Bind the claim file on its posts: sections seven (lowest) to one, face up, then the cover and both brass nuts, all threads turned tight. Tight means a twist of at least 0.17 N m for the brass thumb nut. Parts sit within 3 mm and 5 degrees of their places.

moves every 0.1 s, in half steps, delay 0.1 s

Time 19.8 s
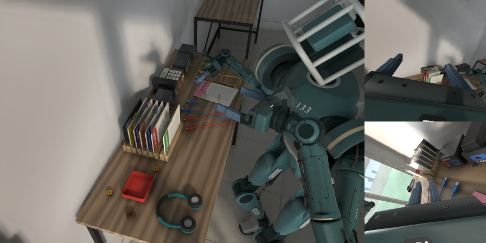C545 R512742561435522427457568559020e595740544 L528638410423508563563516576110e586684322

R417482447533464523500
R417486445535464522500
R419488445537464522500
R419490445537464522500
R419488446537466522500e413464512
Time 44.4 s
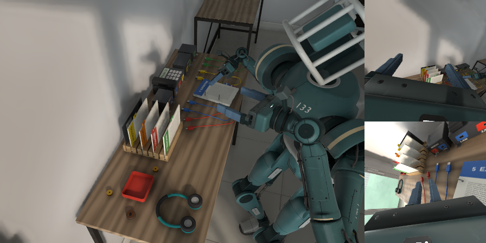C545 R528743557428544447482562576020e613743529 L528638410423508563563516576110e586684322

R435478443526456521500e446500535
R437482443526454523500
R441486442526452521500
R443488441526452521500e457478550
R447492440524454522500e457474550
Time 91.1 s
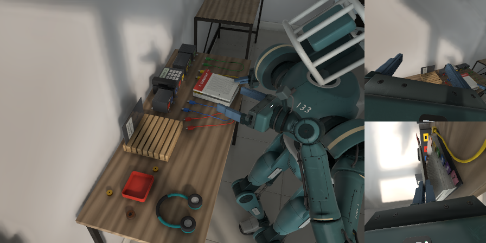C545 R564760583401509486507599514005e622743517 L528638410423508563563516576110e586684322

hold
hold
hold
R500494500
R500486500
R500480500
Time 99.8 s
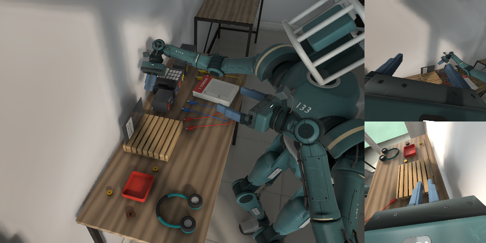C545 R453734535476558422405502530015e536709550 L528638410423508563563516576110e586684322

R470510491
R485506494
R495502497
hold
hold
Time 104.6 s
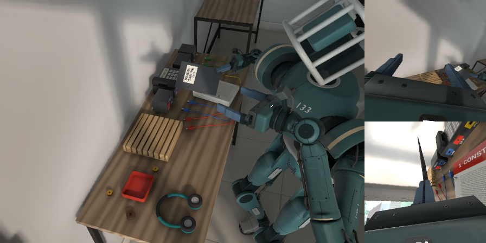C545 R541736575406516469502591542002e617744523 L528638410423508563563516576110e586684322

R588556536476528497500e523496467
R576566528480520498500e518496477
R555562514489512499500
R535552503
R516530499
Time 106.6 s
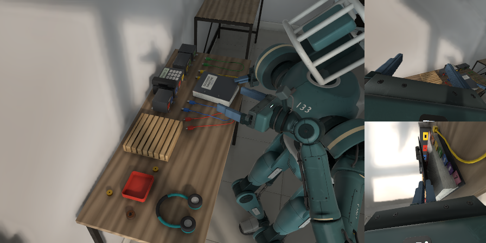C545 R564759582402515485511597522010e623743516 L528638410423508563563516576110e586684322

hold
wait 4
R500500500498500494500
R501502502494502487500
R503506503487504479500
R506510504483504474500
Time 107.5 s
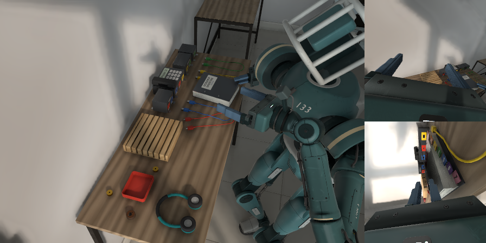C545 R564759583403518486515597520020e624742516 L528638410423508563563516576110e586684322

R508510504484504470500
R508510504487504466500e520486508
R509510503493502466500
R509510503500502468500
R513510502503500472500
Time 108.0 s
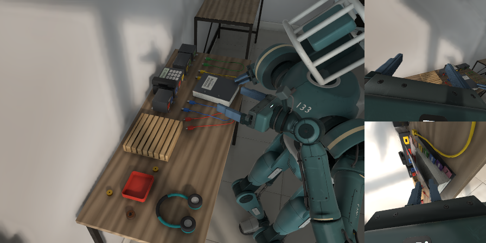C545 R566762584410542485541591508020e629738518 L528638410423508563563516576110e586684322

R518506503505500475500
R529498505501500485500
R537484505502500493500
R516454497510494497500
R485430486516488499500e511490503
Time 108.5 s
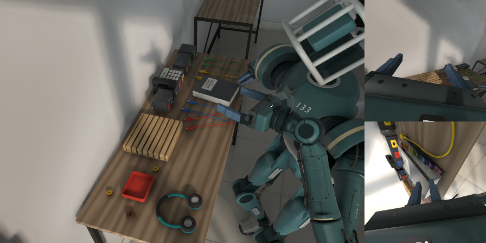C545 R572762585419558487557582509020e635734519 L528638410423508563563516576110e586684322

R479446486515490499500
hold
hold
hold
R459498478518486496518
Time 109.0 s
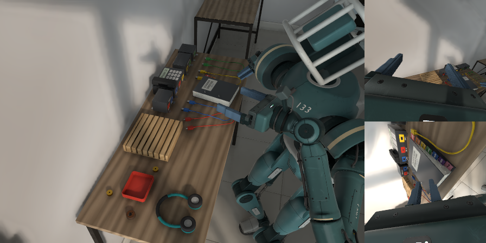C545 R570752583421560487557580520020e636732519 L528638410423508563563516576110e586684322

R421496457537472490500
R400498444545464489500
R402502446545462489500e475516513
R402502444543460490500e470516523
R402502444542460488500e467514534
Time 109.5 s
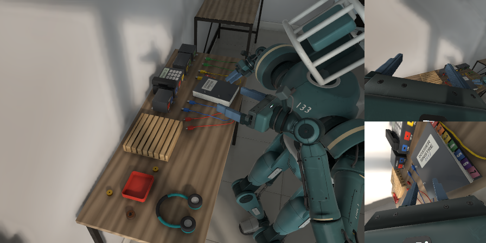C545 R552752573428569488553565554038e633735520 L528638410423508563563516576110e586684322

R405502443541460489500e464508543
R407502440538458488500e456506552
R409504435538456488500e448504561
R412506432536454488500e440500566
R415504427534454487500e429498567
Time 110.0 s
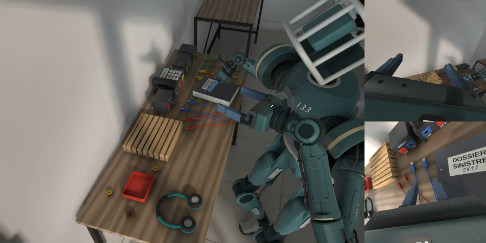C545 R527753557441580490531534589038e622737532 L529638410423508563563516576110e586684322

R418504424532454488500
R423506418532452488500
R426506415529450486500
R431506411527450487500
R434508408525450487500
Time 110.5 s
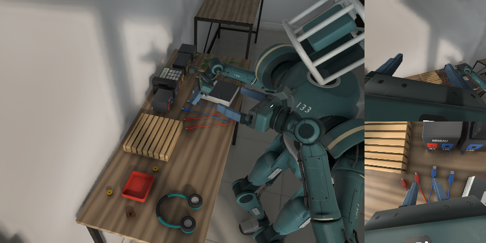C545 R506755537455589493492504600038e600735550 L529638410423508563563516576110e586684322

R439508404523448488500e374480520
R445508402521448487500e372482500
R450508399520446485500e376486480
R453506395518446486500e381488463
R456508392517446486500e385482458
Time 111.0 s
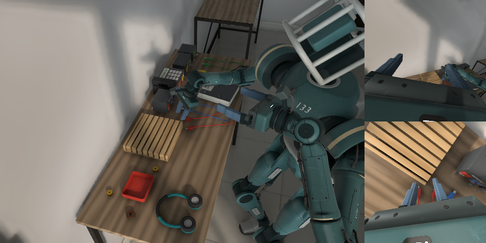C545 R491757513469595496448487584038e567729554 L528638410423508563563516576110e586684322

R459510389515444487500e394484446
R461508389513444487500e400480438
R465508387510444486500e409484422
R463508388510444486500e416478418
R463508388508442487500e421472412
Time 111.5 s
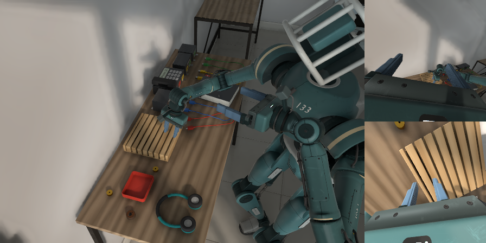C545 R480759486483598498413486547038e540725539 L528638410423508563563516576110e586684322

R464508390508444487500
R464508392506446487500
R465512394504454486500
R469518405502466487500
R479528437
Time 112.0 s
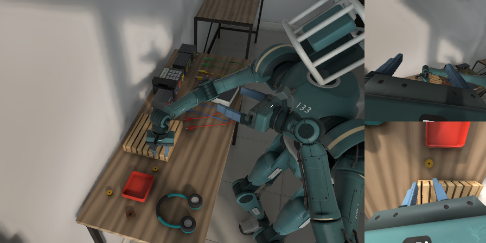C545 R470761458496600500400496501038e523717513 L528638410423508563563516576110e586684322

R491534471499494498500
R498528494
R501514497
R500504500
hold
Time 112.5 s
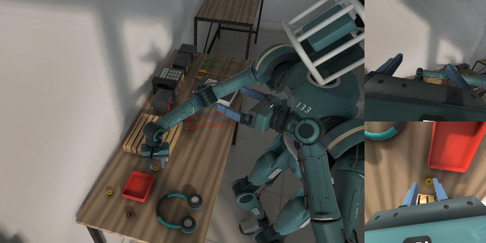C545 R468768449500600500400500493038e521716502 L528638410423508563563516576110e586684322

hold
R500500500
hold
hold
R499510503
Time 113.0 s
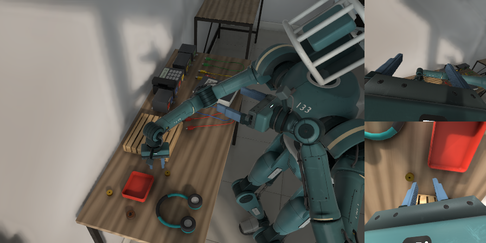C545 R468768449500600500400500493038e521716503 L528638410423508563563516576110e586684322

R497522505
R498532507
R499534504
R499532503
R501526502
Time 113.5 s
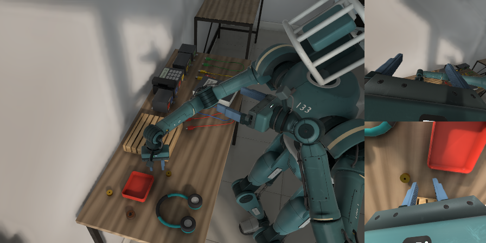C545 R467773450500600500400500493038e522717502 L528638410423508563563516576110e586684322

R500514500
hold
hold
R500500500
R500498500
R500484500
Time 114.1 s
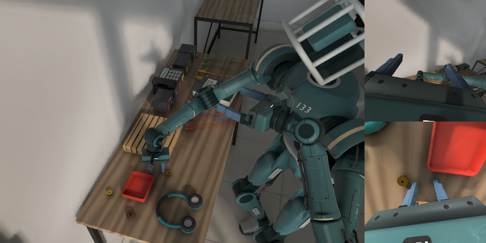C545 R467777451500600500400500493038e522718502 L528638410423508563563516576110e586684322

R502466499500498500500
R510444499500482500500e496492512
R520434496500460500500
R527454491500434500500
R528482489502414499500
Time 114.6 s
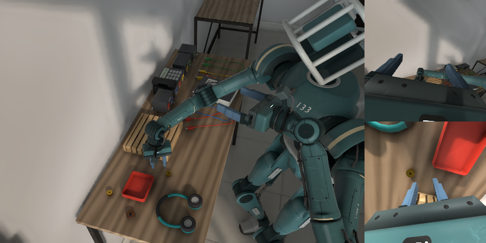C545 R470765450499600500403499474038e521716504 L528638410423508563563516576110e586684322

R527498487502406499500
R527500485500404500500e497494509
R527500487500404500500e499496509
R526500489500404500500e498496507
R516504492500404500500
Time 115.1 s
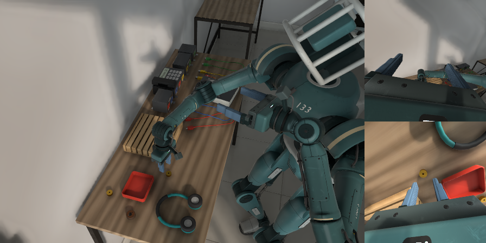C545 R477764446500600500455500411038e520714508 L528638410423508563563516576110e586684322

R509510495500406500500
R503512497500422500500
R503510497500444500500
R504510499500470500500
R502508499
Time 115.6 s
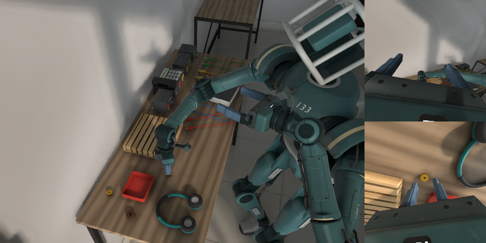C545 R479767445500600500521500402038e519712509 L528638410423508563563516576110e586684322

R502506499
R501506497
hold
hold
hold
